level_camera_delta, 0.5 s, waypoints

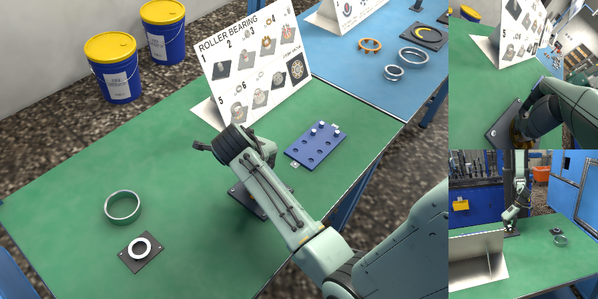R 80 765 576, 6 100 -6, 52 2 86, 3, tips 20 40 149, 22 70 151, 8 54 76, -13 51 68. Camera 818, 0 76 66, 100 -1 0

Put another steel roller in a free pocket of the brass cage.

R500490500500500500507t500494499i499506499m500499500r500500501
